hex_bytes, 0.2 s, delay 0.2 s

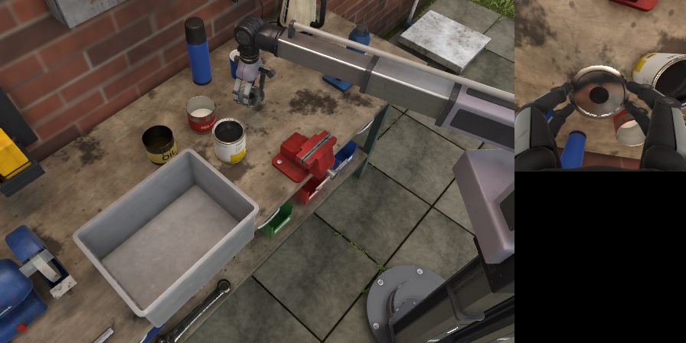R -19 957 958, 0 100 0, -48 0 -88, 77, tips 19 -48 147, 18 46 147, -18 47 147, -18 -50 147. Camera 1110, 0 83 56, 100 -1 0

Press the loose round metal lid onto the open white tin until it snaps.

8149EC8008008007FF80D800800800800800800800800800800800800
